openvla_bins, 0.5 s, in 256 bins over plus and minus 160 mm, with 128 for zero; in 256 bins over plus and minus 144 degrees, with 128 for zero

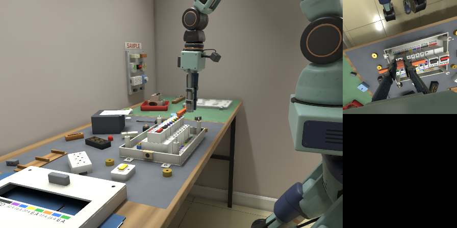R 70 -32 890, -2 97 26, -37 23 -90, 23. Base. Camera 1093, -2 -97 -23

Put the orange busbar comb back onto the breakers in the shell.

114 143 102 127 128 126 0 128 128 128
